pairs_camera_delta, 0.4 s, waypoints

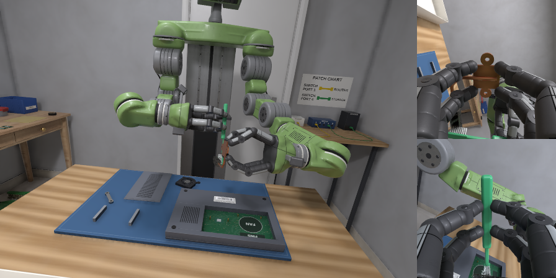R 37 -50 608, 98 12 13, 15 -14 -98, 6, tips 18 -10 146, 18 12 146, -18 11 146, -18 -11 145. L 52 24 493, -99 -11 -13, 12 -99 -9, 19, tips 18 16 145, 18 -19 146, -18 -19 147, -18 19 146. Base. Camera 426, 7 -95 -31

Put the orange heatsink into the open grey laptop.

R: position x=+9 y=+1 z=-33 rotation rx=-0.1 ry=+0.1 rz=+0.3 grip=-6 thumb thumb_x=+0 thumb_y=+26 thumb_z=-15 index index_x=+0 index_y=-38 index_z=-26 middle middle_x=+0 middle_y=-36 middle_z=-23 ring ring_x=+0 ring_y=+35 ring_z=-22 | L: position x=+0 y=+0 z=+0 rotation rx=+0.0 ry=+0.2 rz=+0.0 grip=-15 thumb thumb_x=+0 thumb_y=-29 thumb_z=-17 index index_x=+0 index_y=+44 index_z=-27 middle middle_x=+0 middle_y=+43 middle_z=-28 ring ring_x=+0 ring_y=-43 ring_z=-27
